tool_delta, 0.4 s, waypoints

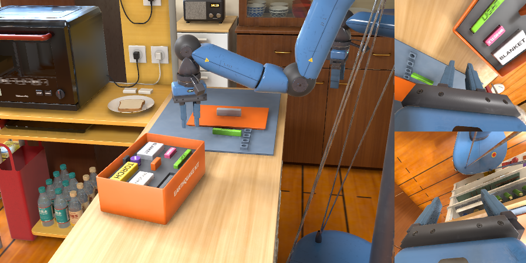R 500 586 1694, 0 100 0, -43 0 -91, 94. L -38 570 1307, -1 100 0, -99 -1 -17, 28. Base. Camera 707, -1 42 91, 100 3 0

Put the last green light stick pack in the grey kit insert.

R500500500 L406413520500500423500 B500500500
